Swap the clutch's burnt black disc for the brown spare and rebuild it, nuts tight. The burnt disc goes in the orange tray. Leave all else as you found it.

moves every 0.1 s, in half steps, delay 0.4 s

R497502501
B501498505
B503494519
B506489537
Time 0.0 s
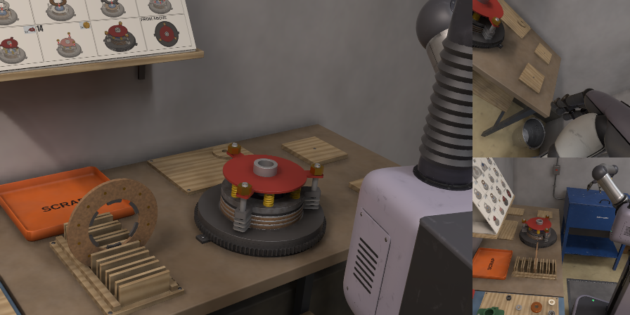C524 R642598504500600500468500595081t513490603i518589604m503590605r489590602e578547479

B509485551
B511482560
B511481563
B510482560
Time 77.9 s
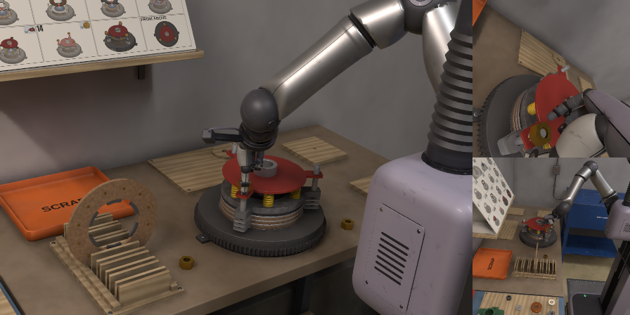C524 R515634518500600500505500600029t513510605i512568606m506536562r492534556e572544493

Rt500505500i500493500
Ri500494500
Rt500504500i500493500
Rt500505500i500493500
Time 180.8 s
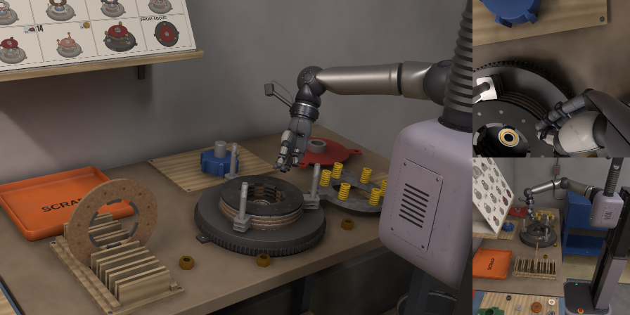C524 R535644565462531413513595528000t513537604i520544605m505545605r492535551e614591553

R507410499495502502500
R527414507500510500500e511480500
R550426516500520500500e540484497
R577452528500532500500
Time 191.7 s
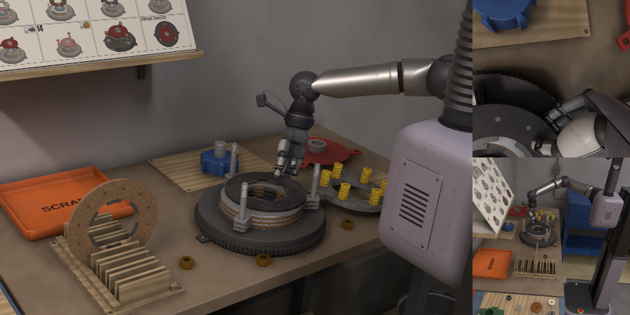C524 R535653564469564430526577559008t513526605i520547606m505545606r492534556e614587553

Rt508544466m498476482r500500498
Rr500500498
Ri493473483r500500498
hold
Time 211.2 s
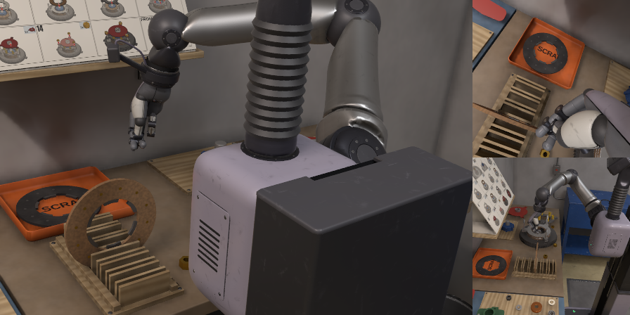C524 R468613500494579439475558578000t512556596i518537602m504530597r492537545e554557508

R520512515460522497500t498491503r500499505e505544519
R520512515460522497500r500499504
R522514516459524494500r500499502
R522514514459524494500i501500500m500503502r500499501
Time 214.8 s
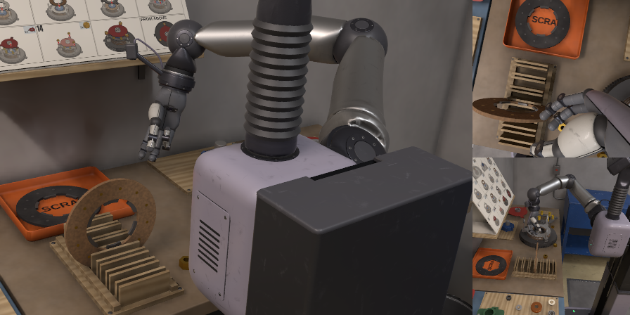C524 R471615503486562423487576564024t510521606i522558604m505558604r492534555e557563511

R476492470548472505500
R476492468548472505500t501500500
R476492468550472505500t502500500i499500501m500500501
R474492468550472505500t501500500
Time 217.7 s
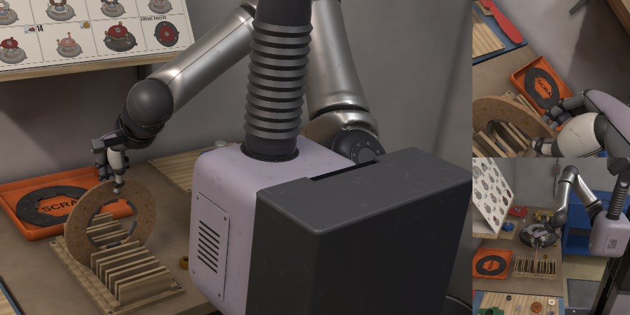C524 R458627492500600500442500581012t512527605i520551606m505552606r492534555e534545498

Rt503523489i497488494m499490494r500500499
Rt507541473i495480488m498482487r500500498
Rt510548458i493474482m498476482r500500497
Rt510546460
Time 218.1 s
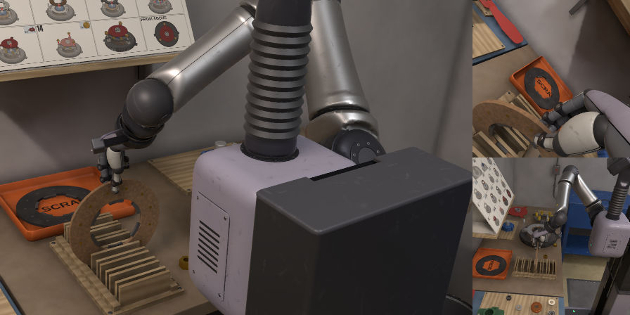C524 R458627492500600500442500581003t512531606i521546607m505546607r492534555e534545498

R500500496i493473483r500500498
Rt509546461r500500498
Rr500500498
hold
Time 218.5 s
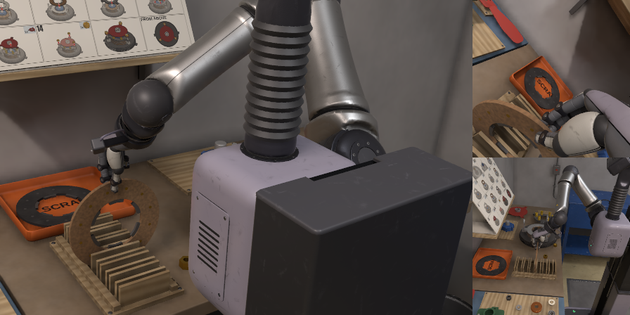C524 R458627492500600500442500581000t513534604i520545606m505546605r492534553e534545498

R502498496r500500498
R502482496
R502462496
R500444496r500501499e519496501
R502438496
R501436498498500499500
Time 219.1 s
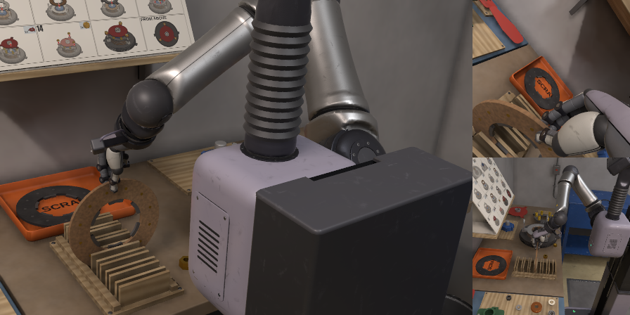C524 R458627492500600500442500581000t513534604i520545606m505546605r492534549e534545498

R503440499494502498500r500501499
R508454506484510498500
R514474512471516497500
R518492518462522497500
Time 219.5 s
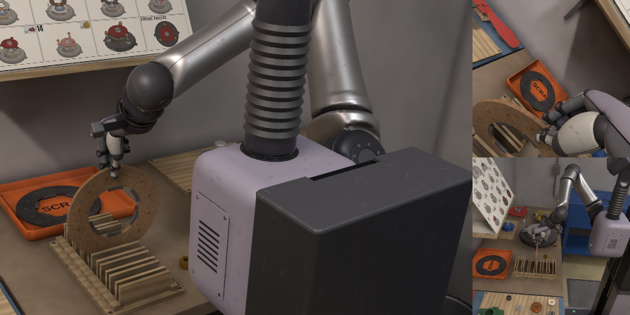C524 R458618492500600500442500581000t513534604i520545606m505546605r492535548e539543497

R520502519460522497500
R520506519460524497500
R520506519460524497500e513544538
R520508519458524496500
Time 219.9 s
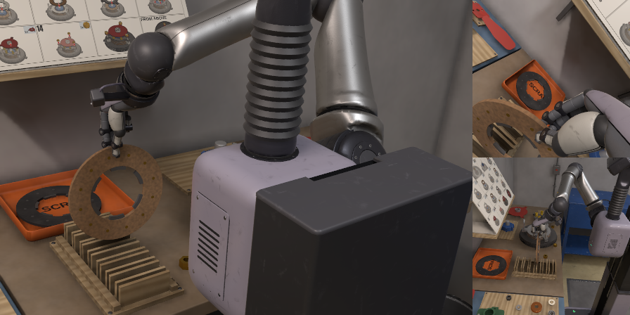C524 R460611493501599489447510584000t513534604i520545606m505546605r492535547e545544498

R522510520458524496500
R522510520458522496500
R523510518458522496500
R522510516458524496500
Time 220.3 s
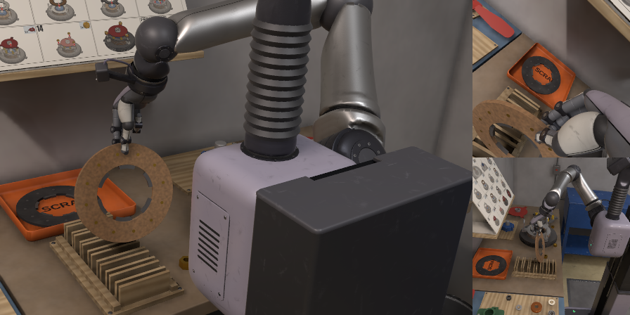C524 R463611496500594465460532586000t513534604i520545606m505546605r492535547e549550504

R521510517458524496500
R521510517458524496500
R523510518458524496500
R524510516458524496500
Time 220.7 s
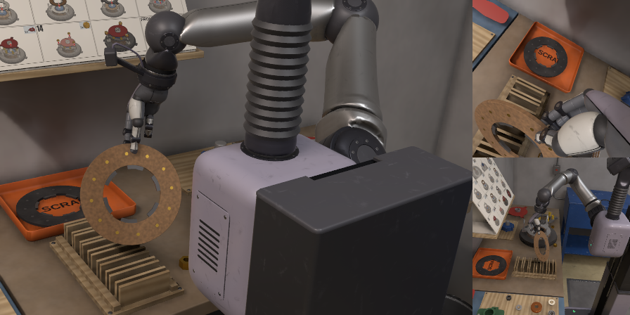C524 R467613500495582443473554580000t513534604i520545606m505546605r492535547e554556508

R524510516458524496500
R524510516458522496500e505544519
R522512516458522496500
R522512516458522496500
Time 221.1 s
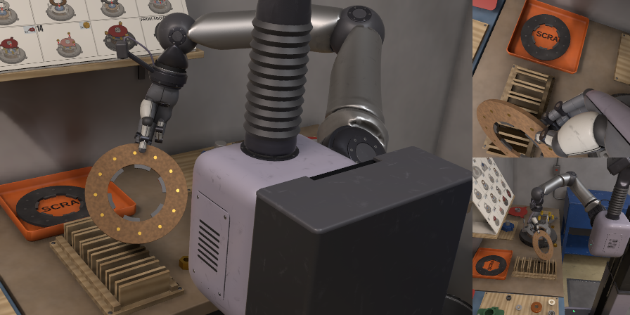C524 R470614503487566426485573567000t513534604i520545606m505546605r492535547e558562510

R522512514458524496500
R524510514458524496500
R524510514458524496500
R522510514460522497500
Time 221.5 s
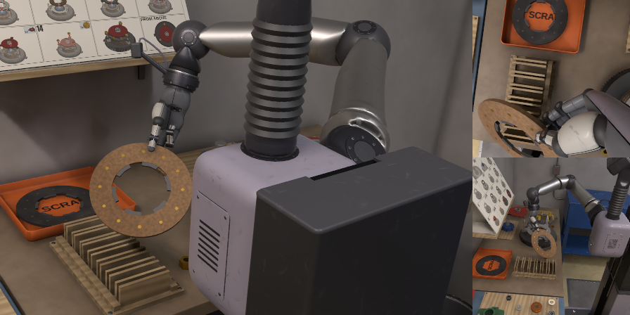C524 R474615506478546414495587548000t513534604i520545605m505546605r492535547e561568513

R520510510465518496500
R513506505477512499500
hold
R502500494
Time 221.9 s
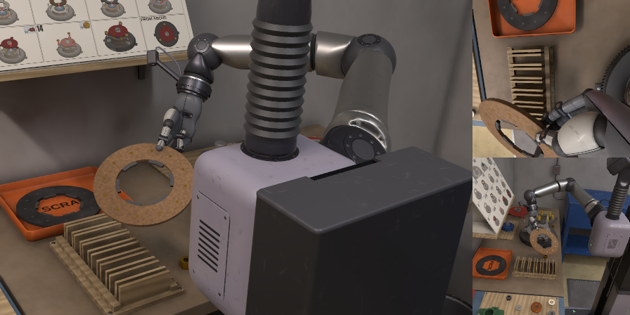C524 R477617509466525409503597525000t513533604i520545605m505546605r492535547e565574513

hold
hold
B500499500
B499494500
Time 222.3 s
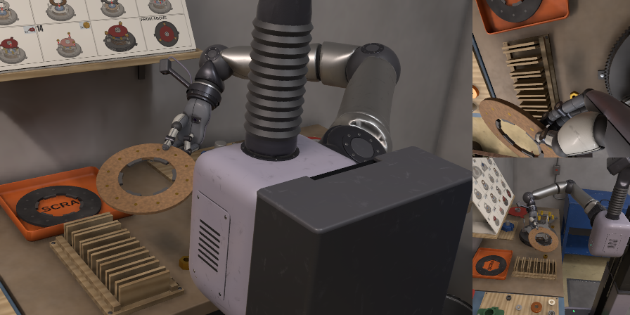C524 R479617510460514410506599513000t513533604i520545605m505546605r492535547e566576514

R502500496 B497484500
B494473500
B492462500
B491453500
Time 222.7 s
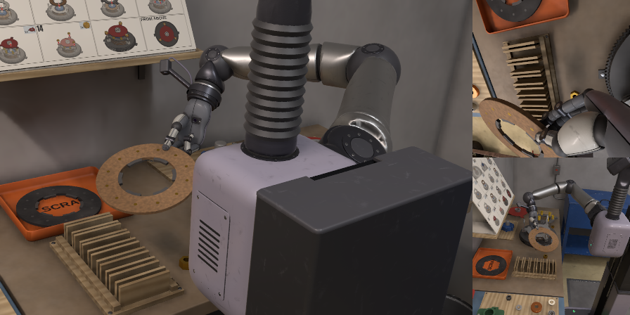C524 R479617510460514410506599513000t513533604i520545605m505546605r492535547e567576514

B490446500
B488441500
B488437500
B488436501
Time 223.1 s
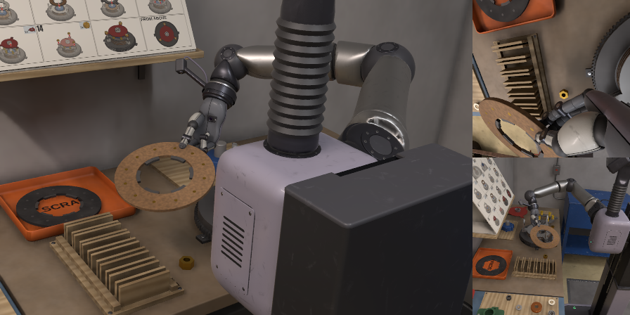C524 R491617516460514410506599513000t513533604i520545605m505546605r492535547e582576521

B488437501
B488440500
B489445500
B490452500
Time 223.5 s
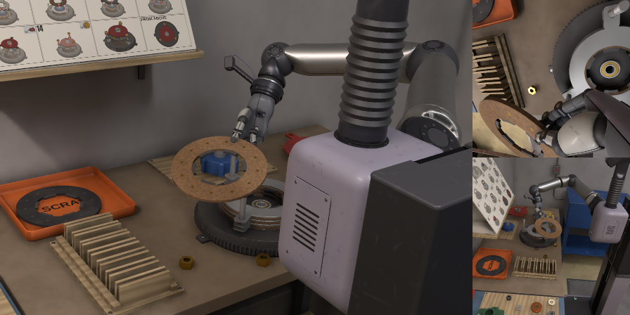C524 R515617528460514410506599513000t513533604i520545605m505546605r492535547e606576533

B492461500
B494471500
B496481500
Ri492473483m498476484r499501499
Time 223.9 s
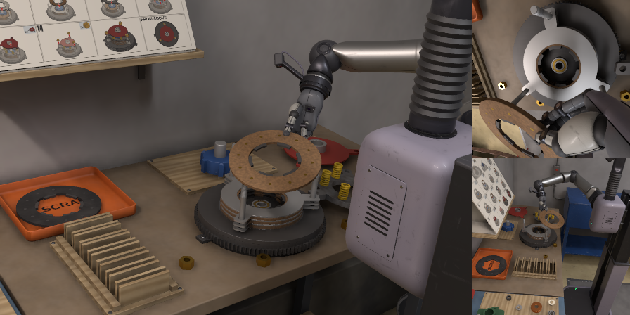C524 R539617539460514410505599513000t513533604i520545605m505546605r492535547e628576544

hold
hold
hold
hold
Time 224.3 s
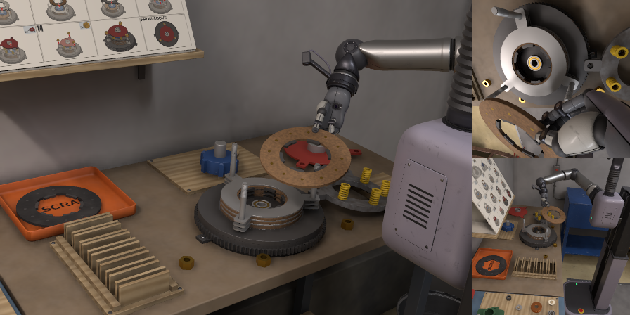C524 R549617544460514410506599513000t513533604i520545605m505546605r492536547e636575548

hold
hold
hold
R488498508
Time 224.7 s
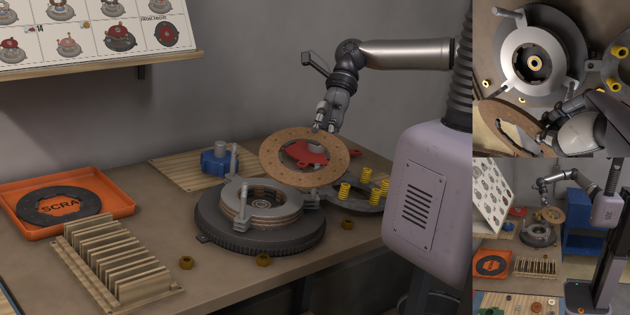C524 R549617544460514410506599513000t512533604i520545605m505546605r491536546e636576547

R478498528498500499500
R461496547497500497500
R449496559497500497500
R445494564497500497500
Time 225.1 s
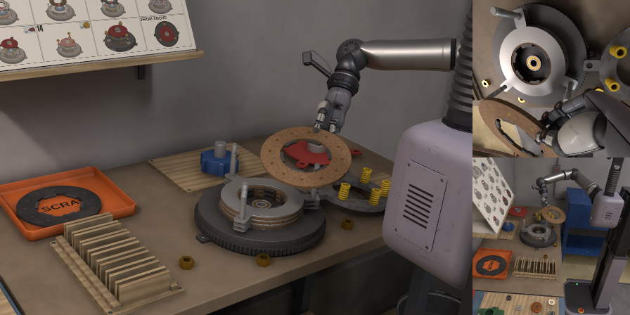C524 R549617544460514410506599513000t512533604i520545605m505546605r491536546e636575547

R446494562497500497500
R454494552497500497500
R465498537
R481510520
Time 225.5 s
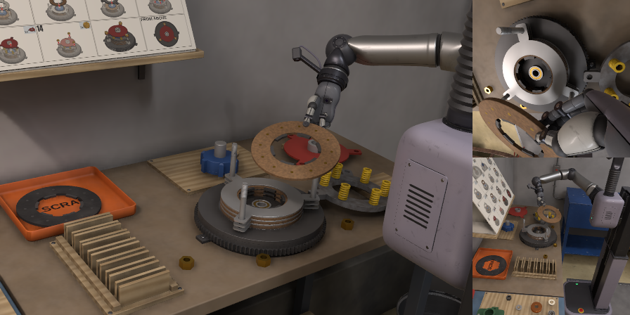C524 R542617553460514409508599512000t512533604i520545605m505546605r491536546e623575550

R493526506
R501542498
R502550494e471542507
R502558494
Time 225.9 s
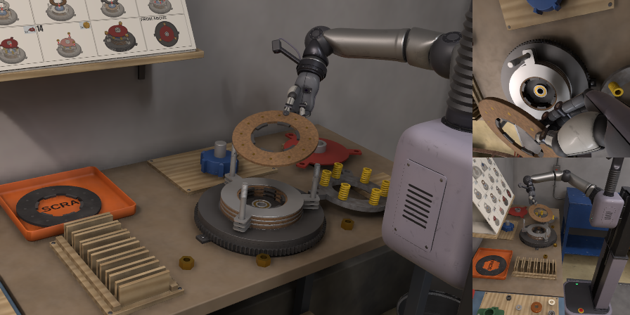C524 R534617563461514409510599511000t512533604i520545605m505546605r491536546e610576550

R503562493
R503564493
R503562493
R502556494
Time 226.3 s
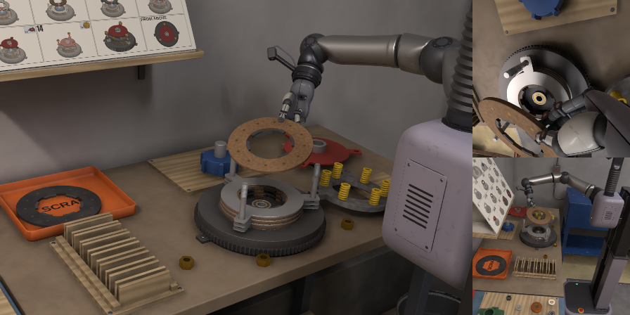C524 R533623564461514409509599511000t512533604i520545605m505546605r491536546e609581551

R502548494
R500530494
hold
hold
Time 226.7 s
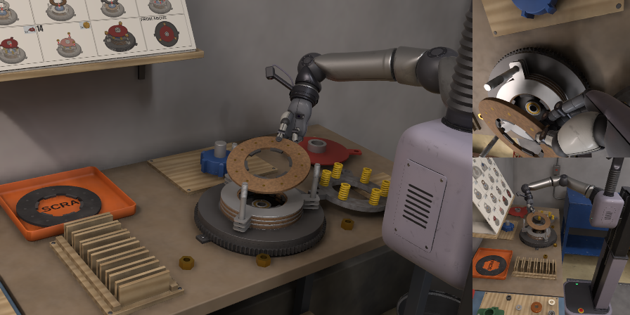C524 R533634564461514409509599511000t512533604i520545605m505546605r491536546e608585552

R503500493
hold
hold
hold
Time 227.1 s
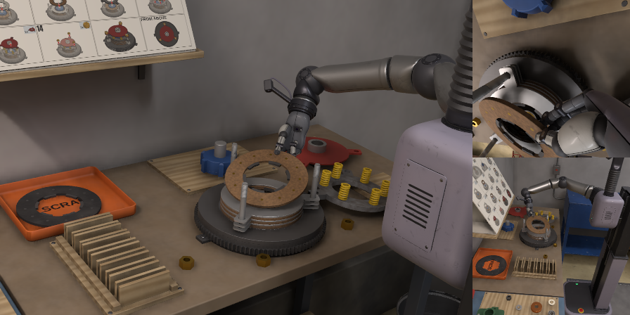C524 R533640564461514409509599511000t512533604i520545605m505546605r491536546e607587552

R504508495501498498500
R503516497502498496500
R505524498507498494500
R504526500514500493500
R504528500519500491500
R504530500521500491500t509546461i492472482
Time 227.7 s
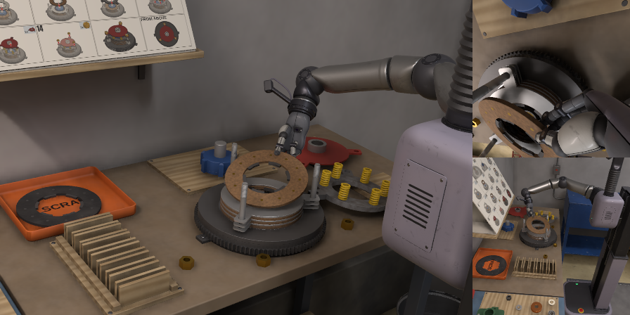C524 R533640564461515409510599512000t512533604i520545605m505546605r491536546e606588552

R503530499519500491500
R503528497518500492500
R503528497518500492500
R502524496518500492500t506537475i494477487m498479487e481514499
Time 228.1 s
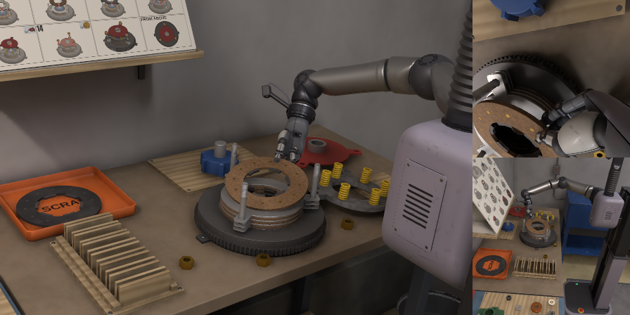C524 R534645565463524410514597520000t512534604i521545605m505546605r491536546e605587552

R502518494516500494500t502514495i498491497m499492496e483514499
R500508494510500496500t500498501i500500499m500500499e481512499
R503500497509500495500t500497500i500501499m500501499e477504497
R504498502510500496500t500497499i499502499m500502499
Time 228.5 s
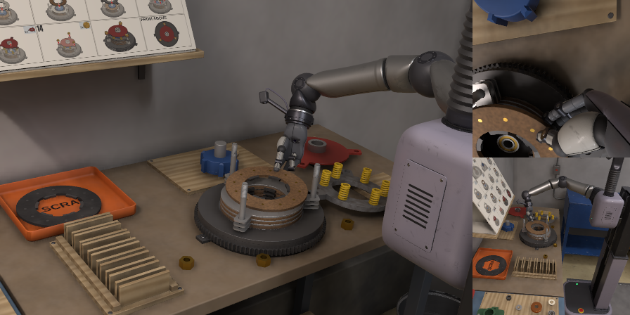C524 R534651565464535413519594530000t512536603i520546606m505547606r491536546e605586551

R508496508510500496500t500496499i499503499m500503499
R510494513510500496500t501492500i500506499m500506499r500499504
R512490514512500498500t501493501i500506500
R509486510513500501500t501496501i500502500m500502500r500499504
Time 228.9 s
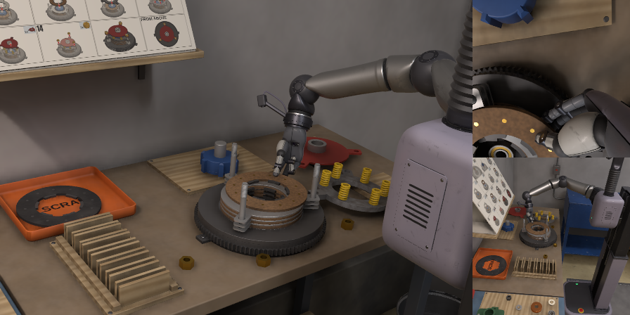C524 R534653566465541416522591536005t512532604i521549606m505550606r491536546e605584551

R507486505512500503500m500499500r500499504
R506488502508500506500r501499504
Rr501499504
hold
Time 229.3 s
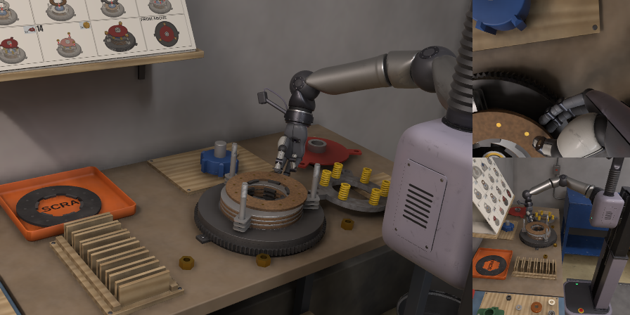C524 R535651569466547419523588542018t512525604i520555605m505555605r491535550e606582551

hold
hold
R505500489
R510500482
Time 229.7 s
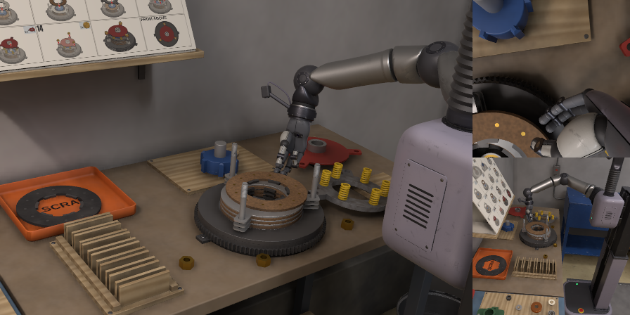C524 R536650570465550421520587546017t513525604i520554605m505554605r492534555e608581551

R506500476
R499500476
R494500474
R490502472
R490500472
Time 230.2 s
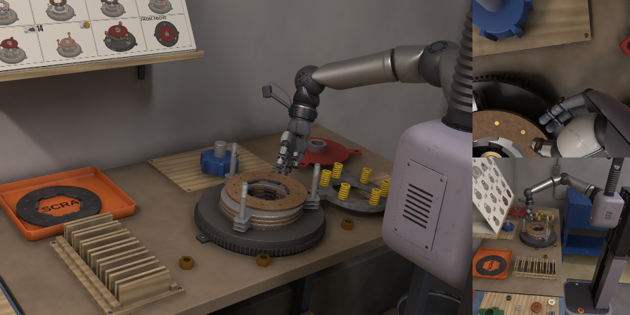C524 R537650569465550421520587546017t513525604i520554605m505554605r492534555e610580551

R492500473m500499500
R495500481
hold
hold
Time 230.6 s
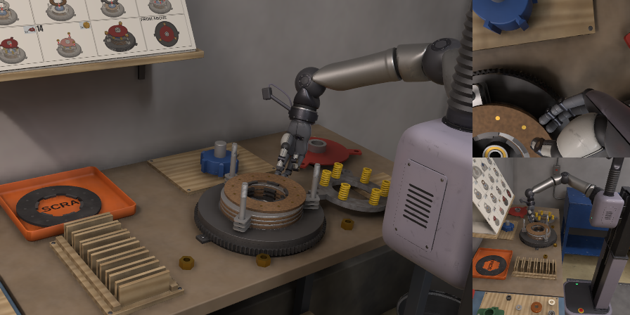C524 R536650565465550421520587546017t513525604i520554605m505554605r492534555e610578551

hold
R505500504
R508498512
R508498512
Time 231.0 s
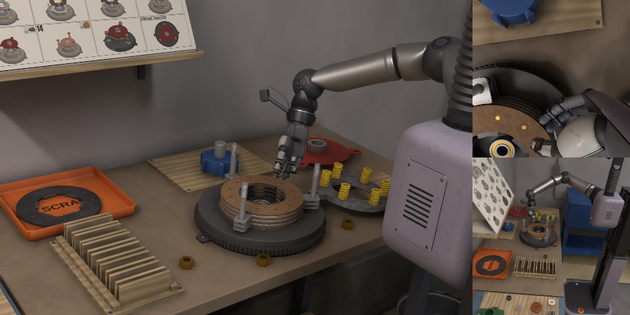C524 R535650563465550421520587546017t513525604i520554605m505554605r492534555e610578551

R507498505
hold
hold
hold
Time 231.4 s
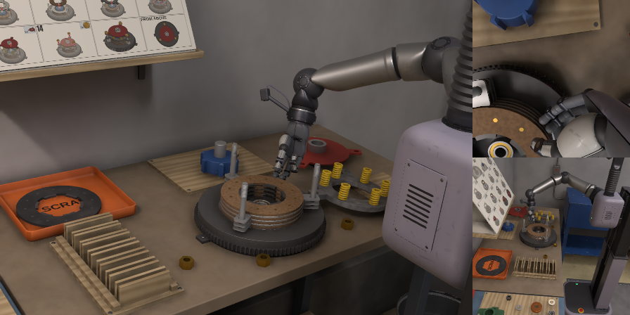C524 R535649565465550421520587546017t513525604i520554605m505553605r492534555e610578551

R504478500505500498500
R504456506513498495500t500495500i500504500m500505500
R500440522523488492500t500487500i500513500m500514500
R492440536532478492500t500480500i500520500m500521500
R484446550541468491500t500475500i500525500m500525500e438488487
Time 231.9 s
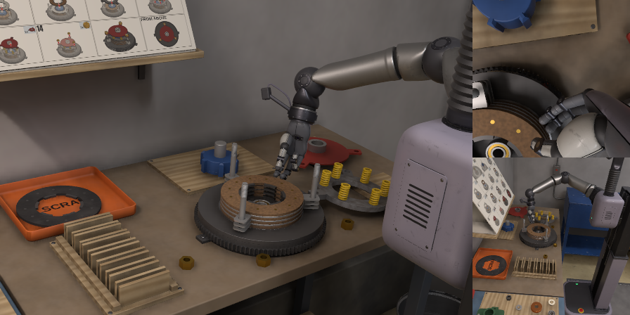C524 R536649565465550421520587546017t513525604i520554605m505553605r492534555e610578551

R480452559543462490500t500476499i500521500m500523500
R477460560545458491500
R474464558546456493500i500506498
R466476551547456496500i500503499
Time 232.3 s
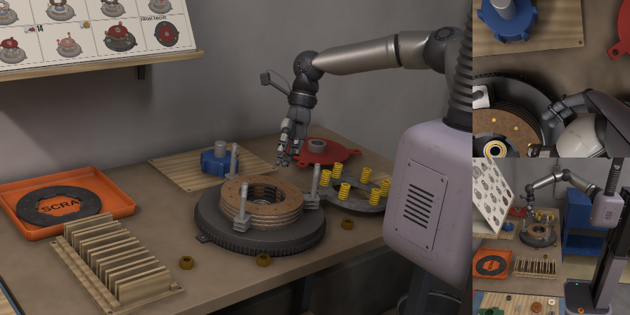C524 R535640570473562426519578559049t513509605i520570606m505570606r492534555e606571548

R457486545546456500500
R446502536544454503500
R438514528543454507500
R430524523543454511500
